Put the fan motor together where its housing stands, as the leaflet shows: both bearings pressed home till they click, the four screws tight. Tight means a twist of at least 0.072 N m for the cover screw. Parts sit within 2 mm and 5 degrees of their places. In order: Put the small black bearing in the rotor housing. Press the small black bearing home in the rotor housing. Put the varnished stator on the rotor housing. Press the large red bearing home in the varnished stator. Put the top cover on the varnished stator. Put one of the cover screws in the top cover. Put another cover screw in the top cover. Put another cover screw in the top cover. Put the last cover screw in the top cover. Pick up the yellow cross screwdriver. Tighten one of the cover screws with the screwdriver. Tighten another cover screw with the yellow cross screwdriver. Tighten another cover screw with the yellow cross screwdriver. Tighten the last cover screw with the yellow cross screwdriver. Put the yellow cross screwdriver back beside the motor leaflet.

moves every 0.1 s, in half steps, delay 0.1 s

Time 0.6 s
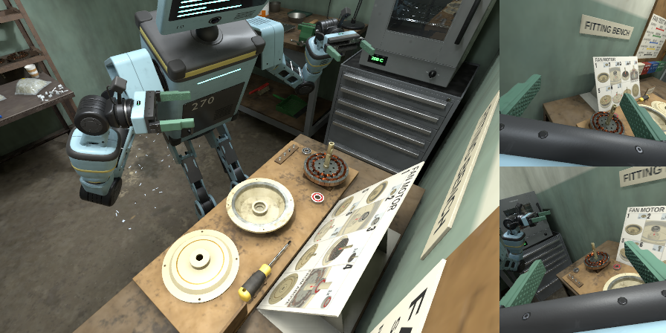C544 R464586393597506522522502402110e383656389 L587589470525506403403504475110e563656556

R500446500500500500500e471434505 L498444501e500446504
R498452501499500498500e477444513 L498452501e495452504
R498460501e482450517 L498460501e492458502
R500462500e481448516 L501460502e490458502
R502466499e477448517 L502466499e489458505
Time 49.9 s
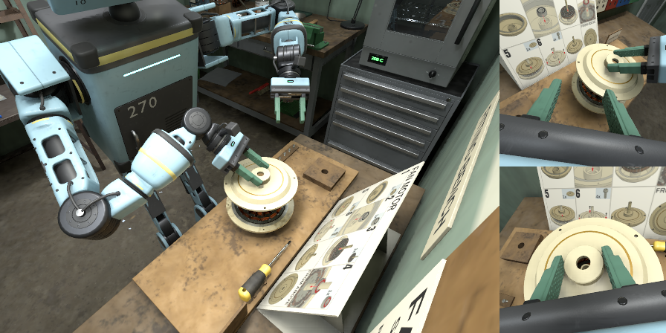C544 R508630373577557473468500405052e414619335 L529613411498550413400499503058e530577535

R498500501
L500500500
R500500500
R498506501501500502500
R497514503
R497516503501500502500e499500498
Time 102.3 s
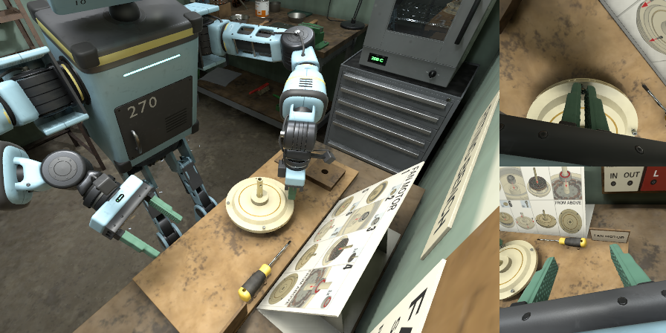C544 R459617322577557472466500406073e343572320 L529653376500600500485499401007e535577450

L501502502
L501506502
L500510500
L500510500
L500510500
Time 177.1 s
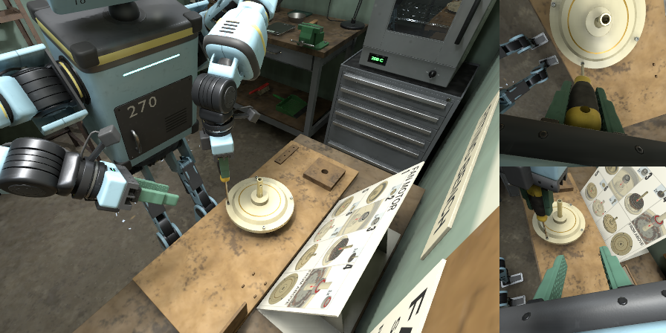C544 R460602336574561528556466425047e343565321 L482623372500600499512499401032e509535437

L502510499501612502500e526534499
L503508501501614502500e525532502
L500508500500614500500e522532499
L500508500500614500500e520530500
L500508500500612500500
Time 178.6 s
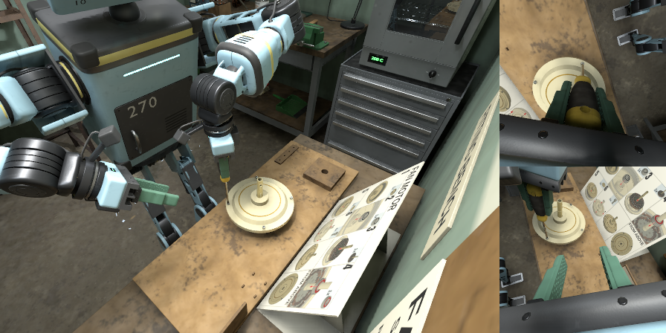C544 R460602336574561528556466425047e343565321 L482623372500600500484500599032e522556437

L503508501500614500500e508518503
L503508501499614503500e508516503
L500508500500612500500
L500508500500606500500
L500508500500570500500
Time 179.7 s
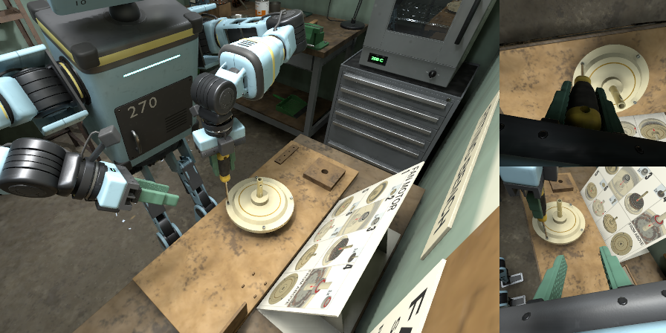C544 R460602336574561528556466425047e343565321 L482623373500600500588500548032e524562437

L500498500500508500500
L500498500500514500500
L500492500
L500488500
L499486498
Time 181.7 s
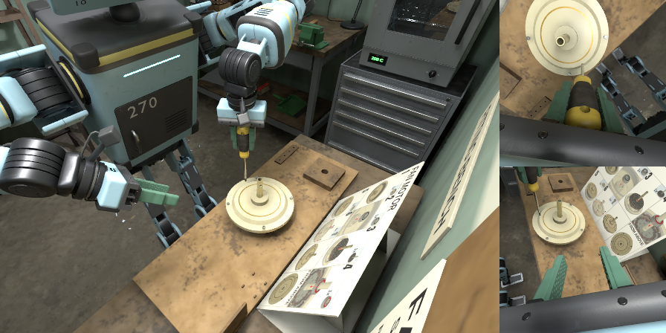C544 R460602336574561528556466425047e343565321 L496616389500600500400500505032e529544455

L524504528500382500500e498472529
L522508527502382499500e497474526
Re503494501 L517504523500382500500e490470522
L513506518500382500500e485468516
L510508513502382499500
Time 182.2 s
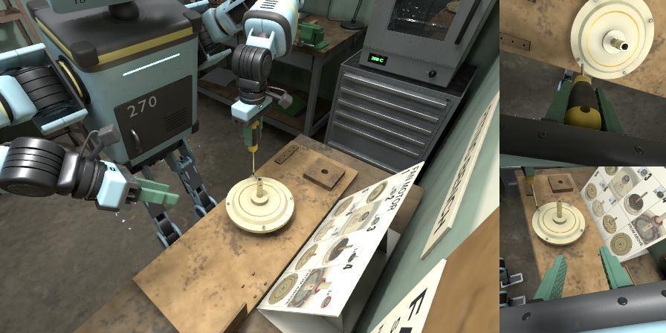C544 R460602336574561528556466425047e343564321 L502618396500600499450499413032e528536463

L505502506502392499500
L502500504500432500500
L501502502500474500500
hold
hold
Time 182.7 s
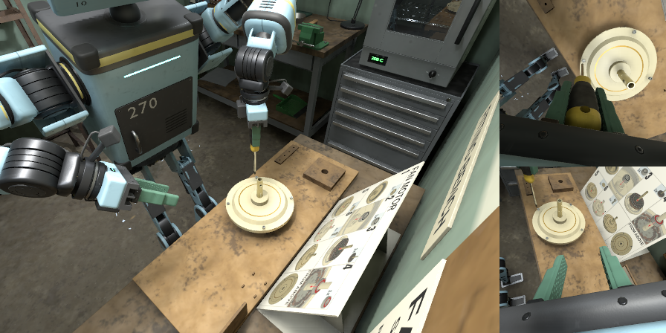C544 R460602336574561528556466425047e343565321 L503619397500600500512500401032e524531464

L502504499500484500500e512514501
L504506500500468500500
L507508501500462500500
L506508499500464500500
L502512499500478500500
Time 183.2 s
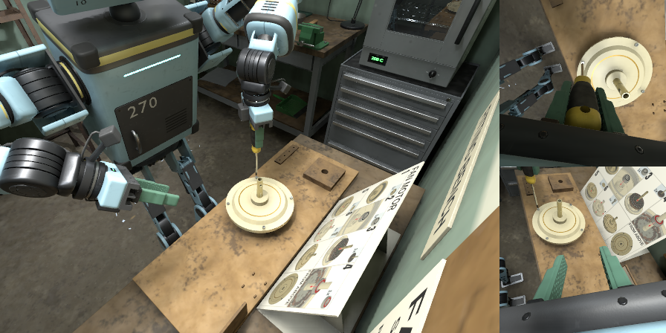C544 R460602336574561528556466425047e343565321 L504620397500600500534500406032e525533464

L500518500500500500500
L500516500500548500500
L500508500500596500500
L502508499500618500500
L502508499500622500500
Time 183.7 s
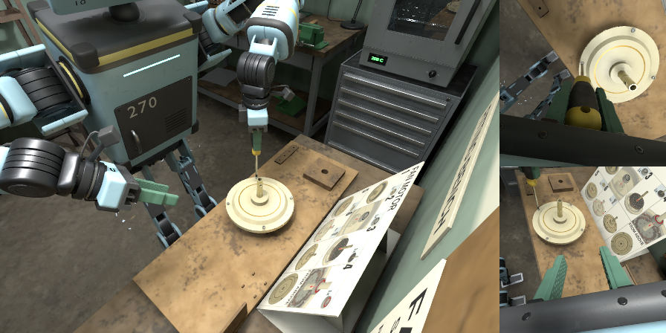C544 R460602336574561528556466425047e343565321 L504622397500600500494500400032e527536463

L502508499500622500500
L500508500498622501500e517530503
L500508500498622501500e513528500
L500508500498622501500e514528502
L502508499500620500500e514528502
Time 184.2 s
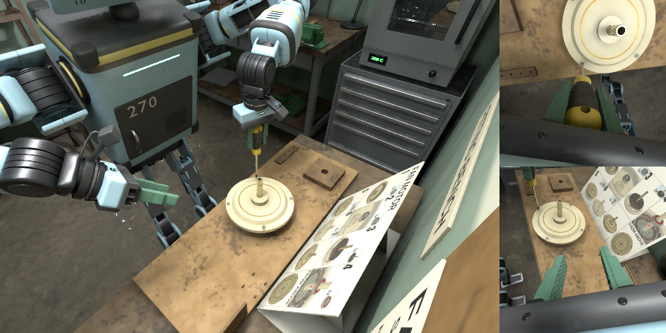C544 R460602336574561528556466425047e343565321 L504622397500600500408500461032e532544465

L501508497500614500500e511524499
L502506499498572501500e506518499
L502506499497528499500
hold
hold
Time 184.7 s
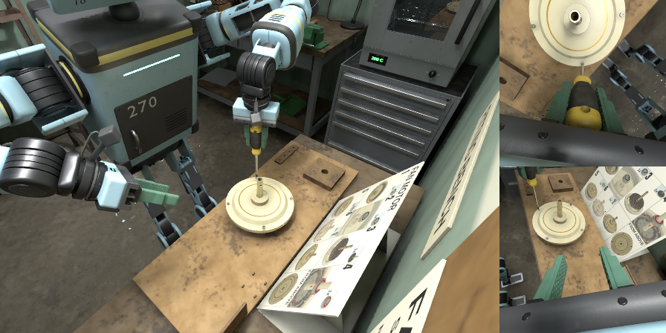C544 R460602336574561528556466425047e343565321 L503622397500600500403500526032e535549465

L500506500497548499500
L498506501498594501500
L498506501498612501500e507518501
L498506501500616500500
L500506500500616500500
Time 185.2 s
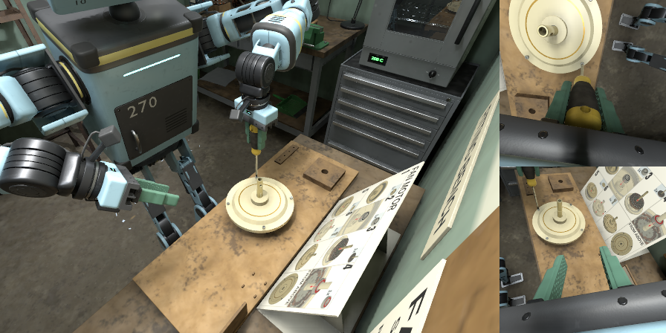C544 R460602336574561528556466425047e343565321 L503622397500600500439500579032e536551465

L500506500498616501500
L500506500499614503500e508520503
L500506500498614501500
L500506500498616501500
L502506499499616503500e506518504
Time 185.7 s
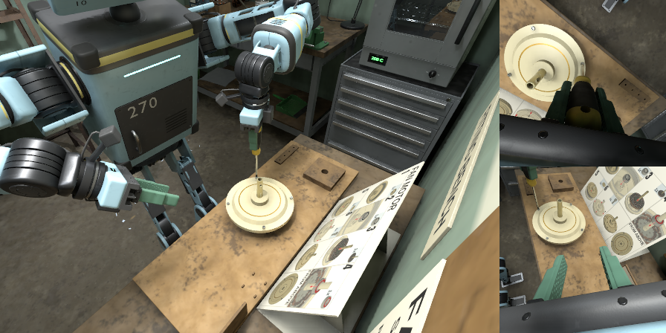C544 R460602336574561528556466425047e343565321 L503622398501600500539500592032e538556465

L501506497499616503500
L499506498498608501500
L499506498498568501500
hold
hold
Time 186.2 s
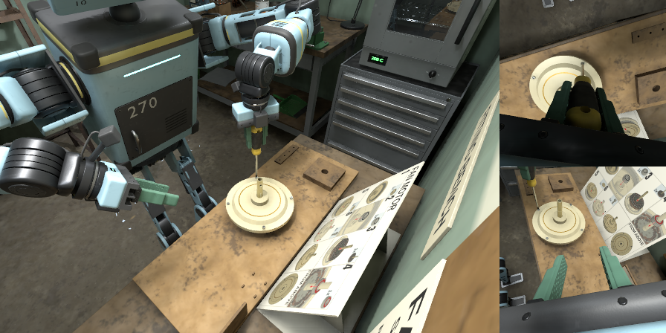C544 R460602336574561528556466425047e343565321 L504622398501600500594499534032e539560466

hold
L500494500498496501500
L500484500498482501500e497488503
L499484498501444502500e495478503
L498494501501408502500e494480501
L498500501500390500500
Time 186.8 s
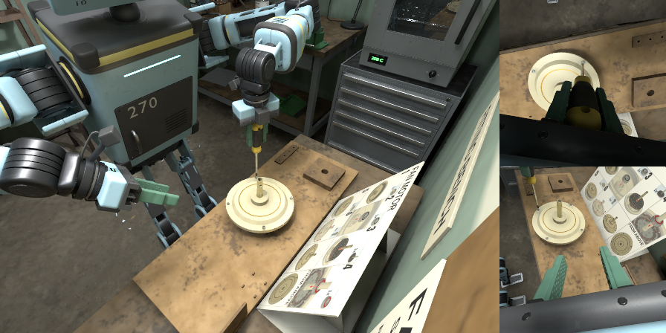C544 R460602336574561528556466425047e343565321 L503620397500600500586500551032e538558466

L499500498500386500500
L499500498500388500500e495484498
L500500500500388500500
L500498500500388500500e492474502
L499500498500386500500
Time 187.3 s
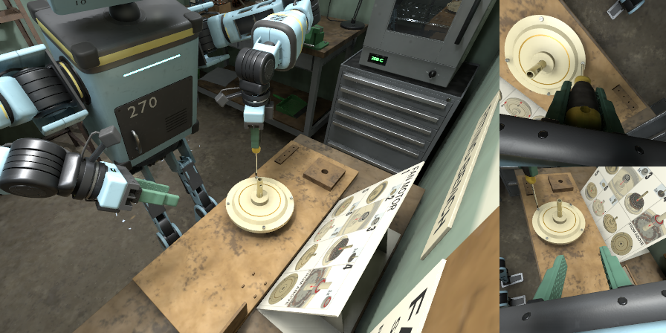C544 R460602336574561528556466425047e343565321 L503620397500600500500500600032e537554466

L499500498500386500500
L502500499500386500500
L502500499500388500500e492478502
L500500500500386500500
L500500500500386500500e486470498
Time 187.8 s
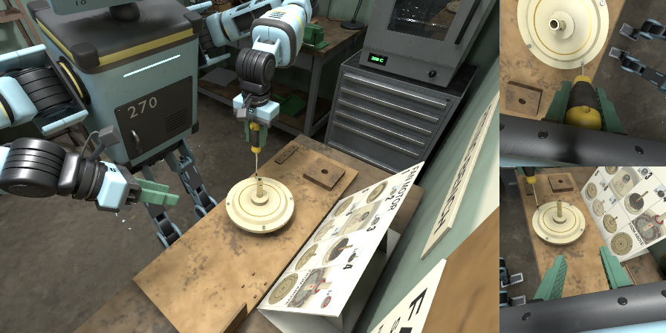C544 R460602336574561528556466425047e343565321 L503620397500600500413500549032e535548466

L502500499500386500500
L502498499500388500500
L502498499500386500500
L503500501500386500500e485474496
L501500502502388499500
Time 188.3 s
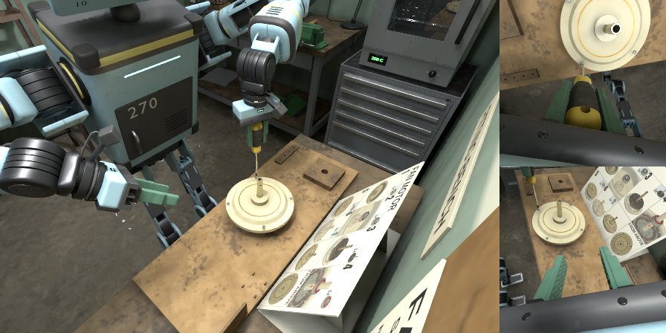C544 R460602336574561528556466425047e343565321 L504620397500600499415499447032e531542465

L501498502500388500500
L501502502500386500500e480472494
L501500502500386500500
L501500502500396500500
L501502502500436500500
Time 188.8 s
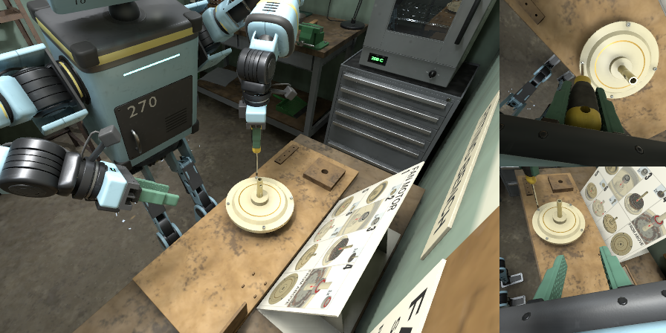C544 R460602336574561528556466425047e343564321 L504620397500600499504499400032e526534464

L500500500500476500500
L500500500
hold
L500500500
L498510501
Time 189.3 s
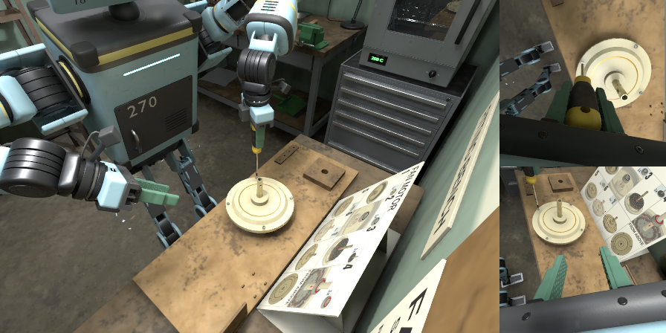C544 R460602336574561528556466425047e343564321 L504620397500600499533499406032e525532464

L498520501500508500500e512518497
L499516498500548500500e522532499
L499508498500590500500e527536505
L500508500501610502500
L500508500501616502500
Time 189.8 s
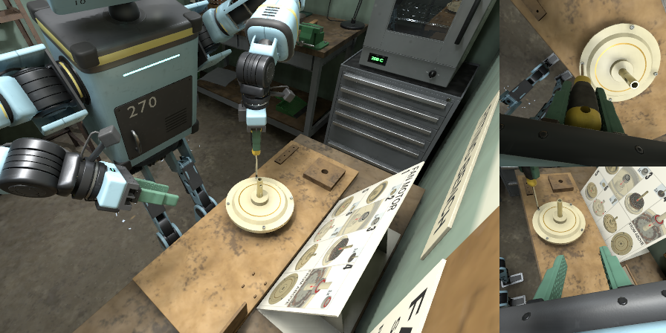C544 R460602336574561527556466425047e343565321 L504622397501600500489500401032e528537464

L500508500500616500500
L500508500500616500500
L500508500500616500500e514526502
L500506500501616502500e512522503
L500506500498616501500
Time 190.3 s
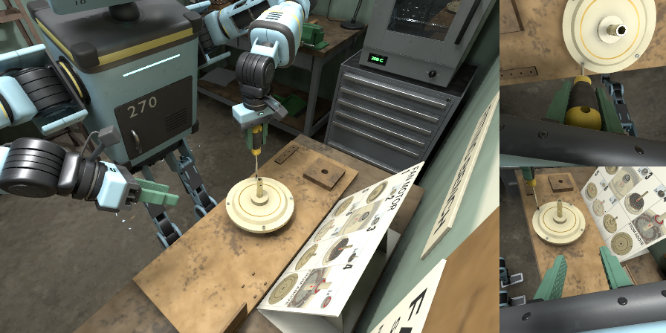C544 R460602336574561528556466425047e343565321 L503622397500600500408500461032e533545465

L500506500498616501500
L499506498500616500500e508522498
L499506498500616500500
L500506500498616501500
L500506500499616503500e511524506
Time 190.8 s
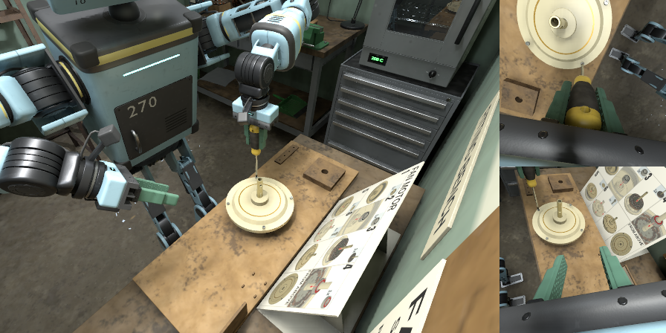C544 R460602336574561528556466425047e343564321 L503622397501600500422500563032e535550465

L500506500499616503500
L498506501500618500500e507520501
L498506501498616501500
L500506500501616502500e505516502
L500506500501616502500
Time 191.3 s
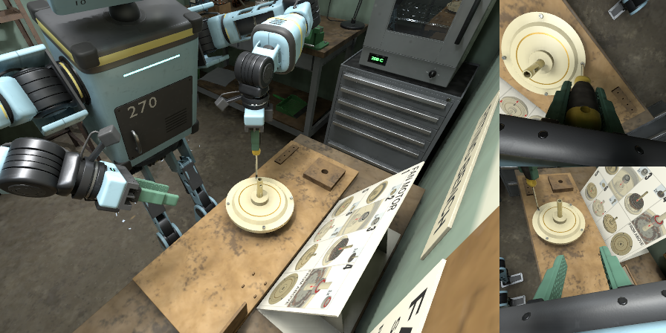C544 R460602336574561528556466425047e343565321 L503622398501600500517500599032e537556466

L500506500501616502500
L500506500499616503500e506518504
L500504500499608503500
L500494500500562500500
L499484498500506500500
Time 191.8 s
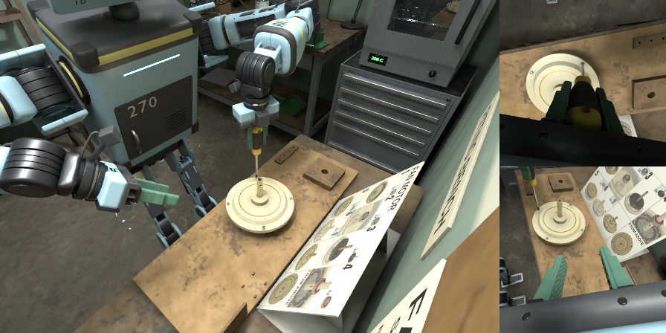C544 R460602336574561528556466425047e343565321 L504622398500600500592500539032e538559466

L499484498500450500500
L498494501500410500500e496484500
L498500501500390500500
L500500500500386500500e496484500
L499498498498388501500
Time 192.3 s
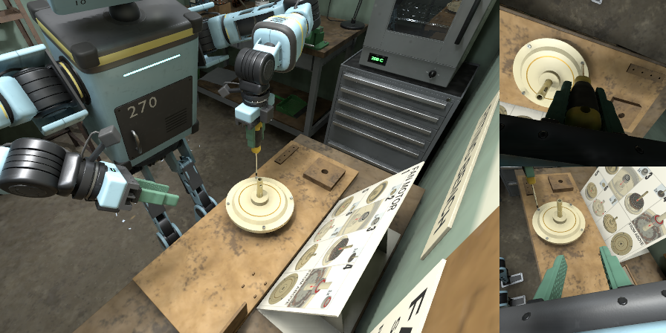C544 R460602336574561528556466425047e343565321 L503620398500600500549500587032e538557466

L499500498498388501500e493480499
L499500498500386500500
L499500498500388500500
L500500500500388500500e491476500
L502500499500386500500
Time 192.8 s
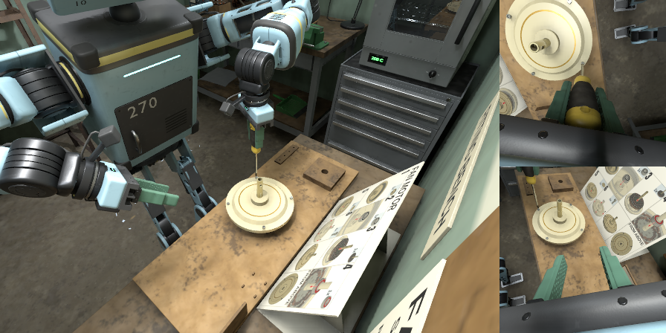C544 R460602336574561528556466425047e343565321 L503620397500600500449500586032e536552466

L502498499500386500500
L500500500500388500500e490480498
L500500500500388500500
L502500499500386500500e485472496
L503500501500386500500
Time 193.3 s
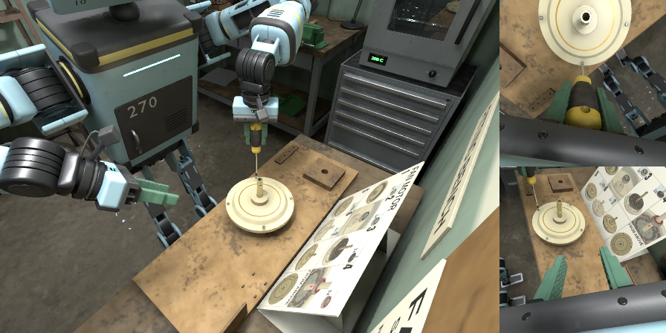C544 R460602336574561528556466425047e343565321 L503620397500600500400500497032e534546465

L503498501499388498500
L500500500500386500500
L500500500500386500500e484474494
L501500502500386500500
L501498502500388500500e475466494
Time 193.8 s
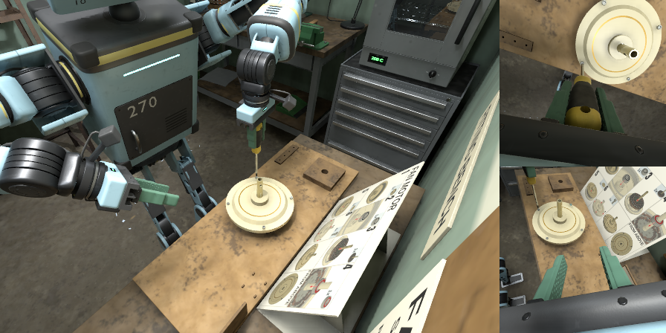C544 R460602336574561528556466425047e343565321 L504620397500600499454500411032e530539465

L499502503502388499500
L501500502502394499500
L500496500500434500500
L500500500500476500500
hold
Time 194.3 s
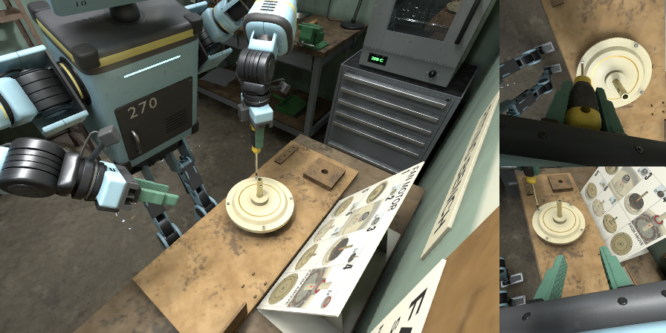C544 R460602336574561528556466425047e343565321 L504620397500600500533500406032e524532464

L500500500500500500500
L500502500
L500512500
L500520500500508500500e515524495
L500516500500548500500e527538501
L502508499501590502500
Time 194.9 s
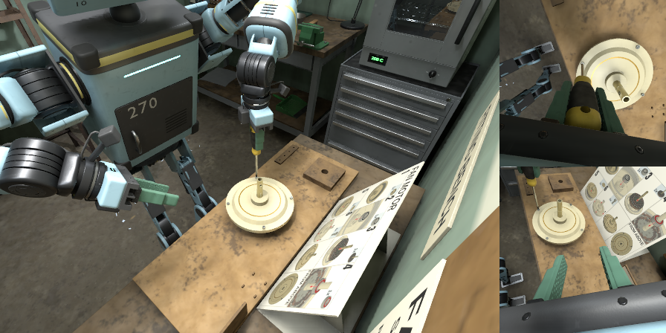C544 R460602336574561528556466425047e343565321 L504622397500600500531500405032e526534463

L502508499501610502500
L499508498498616501500
L499508498498616501500
L499508498498616501500e515526504
L499508498499616503500e512524503
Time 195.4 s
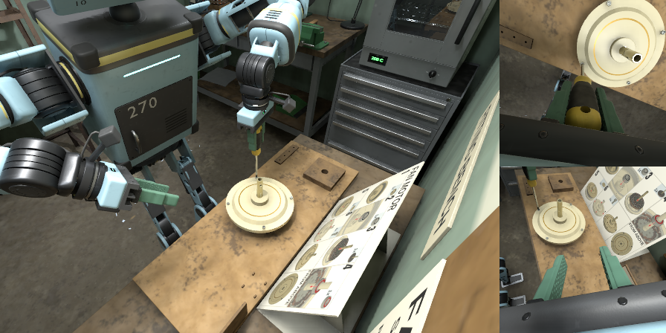C544 R460602336574561528556466425047e343565321 L504622397501600500441501419032e532543464

L499508498499616503500e512524503
L499508498499616503500
L498508501498616501500
L498508501498616501500
L498508501499616503500e510524502
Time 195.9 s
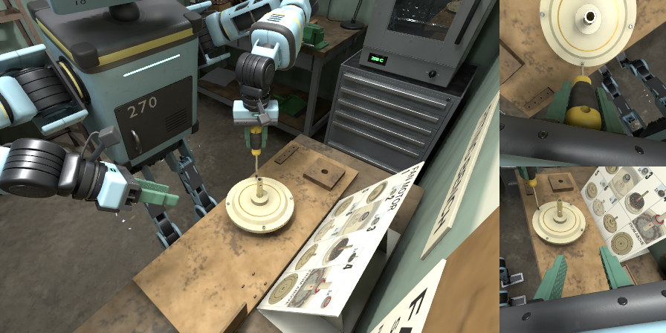C544 R460602336574561528556466425047e343565321 L503622397501600500401501513032e535549465

L500508500501616502500e506518499
L500508500501616502500
L500508500499616503500
L501506502499618503500
L501506502498616501500e506516504
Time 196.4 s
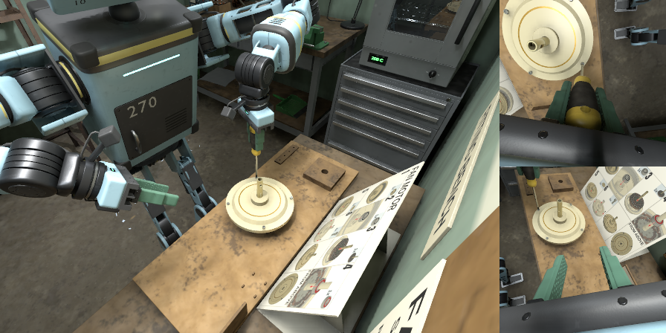C544 R460602336574561528556466425047e343565321 L503622397500600501464500593032e537554465

L500506500498616501500
L500506500500616500500
L500506500500616500500
L502506499499618503500e505518502
L502504499499608503500
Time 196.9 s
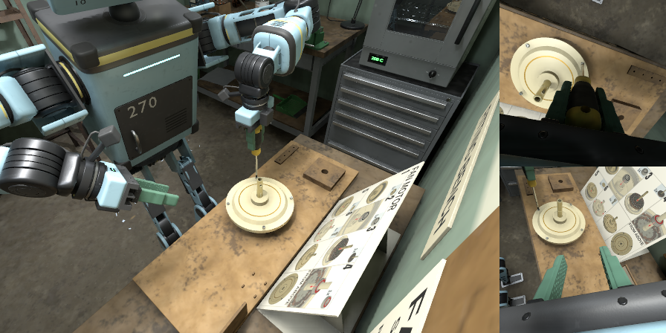C544 R460602336574561528556466425047e343565321 L503622398501600500565499576032e538559465

L500496500498562501500
L500486500498506501500
L499484498498450501500
L499492498500408500500e494478501
L497498499501390502500e493478499
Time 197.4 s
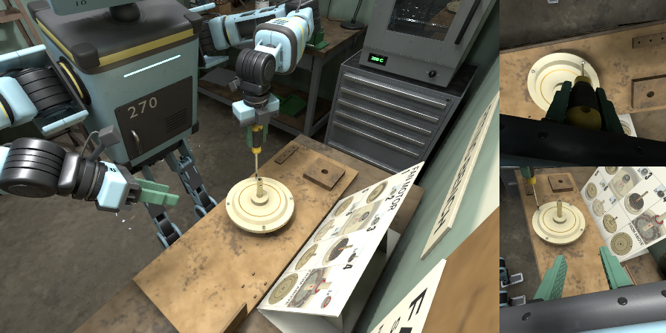C544 R460602336574561528556466425047e343565321 L504620398500600499585500552032e539559466

L500500500501388502500
L500502500500388500500
L499500498500386500500e493478499
L499500498500388500500
L499498498500386500500
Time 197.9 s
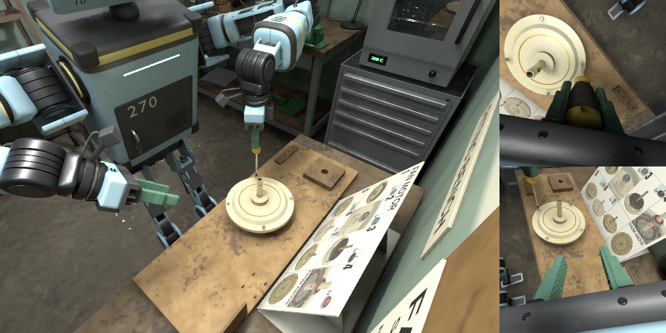C544 R460602336574561528556466425047e343565321 L503620397500600500499500600032e537554466

L500500500500386500500e493480499
L502500499500388500500
L500500500500386500500
L501498497500386500500e488474497
L502500499500388500500
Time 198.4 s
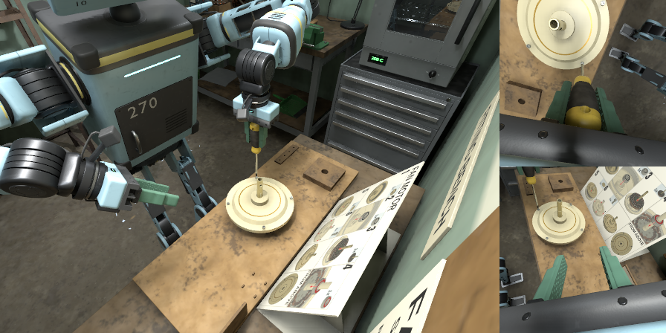C544 R460602336574561528556466425047e343565321 L503620397500600499412500548032e535549466

L502500499500388500500
L501502502500386500500
L501500502500386500500e487472500
L501498502500386500500
L501498502500386500500
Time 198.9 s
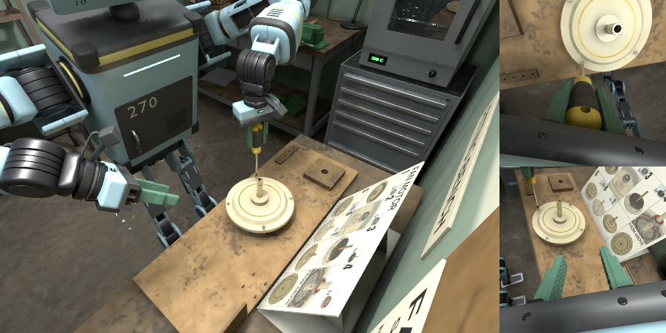C544 R460602336574561528556466425047e343565321 L504620397500600499415500447032e532543465

L500498500500386500500e480470494
L501500502503388501500
L503500501500386500500
L501502502500394500500
L501500502500434500500
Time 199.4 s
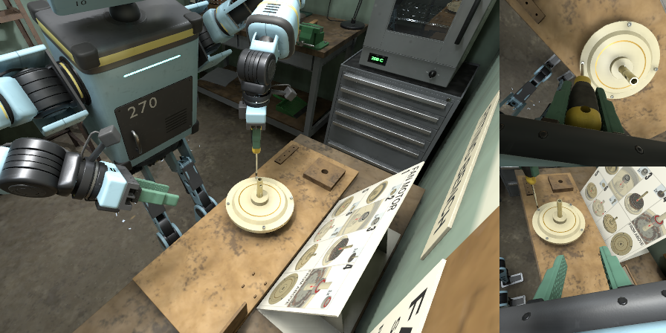C544 R460602336574561528556466425047e343565321 L504620397500600500505500400032e527535465

hold
hold
L500500500500500500500
hold
hold
L497510499
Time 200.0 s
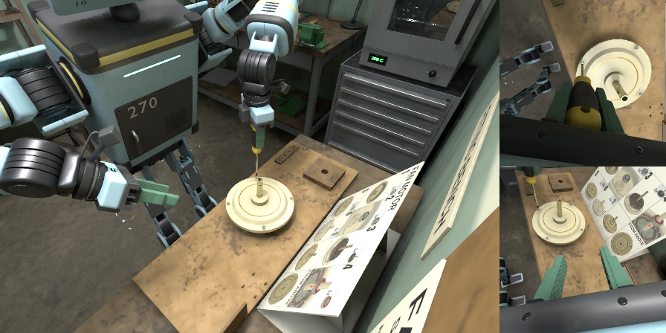C544 R460602336574561528556466425047e343565321 L504620397500600500534500406032e526533464

L497520499500508500500e499506487
L499516498500548500500e507516492
L499508498500590500500e518526501
L502508499501610502500e524534504
L502508499499616503500e522532505
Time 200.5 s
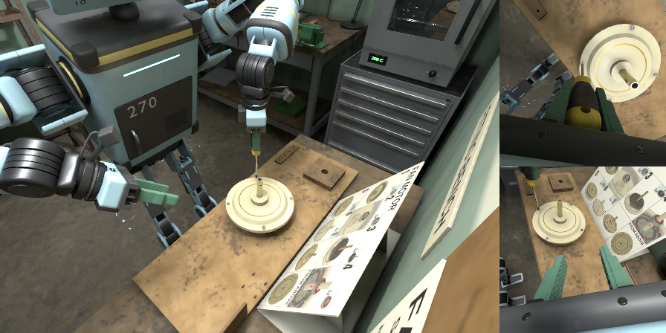C544 R460602336574561528556466425047e343565321 L503622397501600500490500400032e527536463

L499508498499618503500
L497508499498616501500
L497508499498616501500
L497508499499616503500
L499508498499616503500e512524503
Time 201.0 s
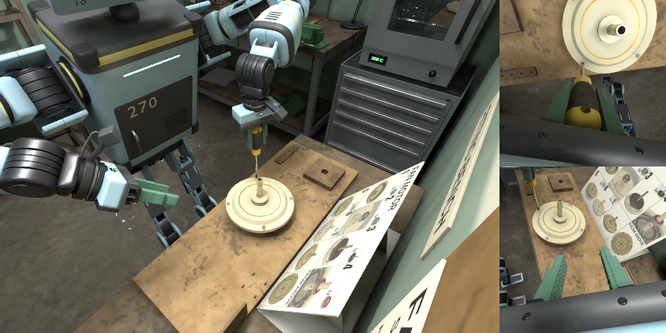C544 R460602336574561528556466425047e343565321 L503622397501600500408501462032e532544464

L497508499499616503500
L498508501499616503500
L498508501499618503500
L498508501499616503500e511524504
L498506501499616503500e509518505
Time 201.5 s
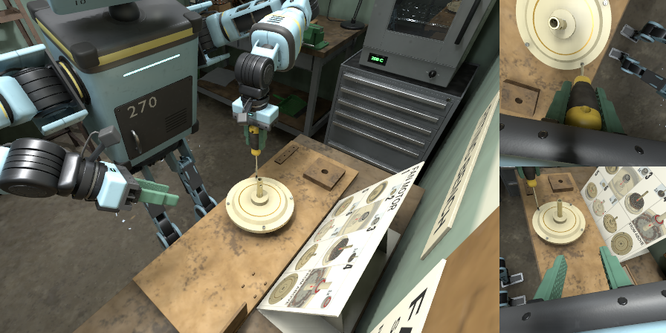C544 R460602336574561528556466425047e343565321 L503622397500600500422500563032e535550465

L499506503498616501500
L501506502498616501500
L500506500499616503500e508522503
L502506499501618502500
L500506500498618501500
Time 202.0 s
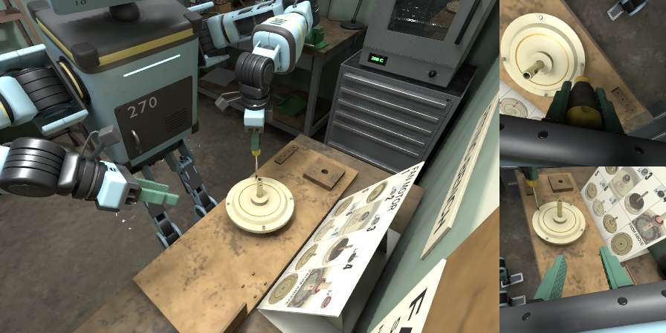C544 R460602336574561528556466425047e343565321 L503622398500600500518500598032e537555465

L500506500498616501500e507518506
L502506499498616501500
L502504499499608503500
L502494499499562503500
L499486498498506501500
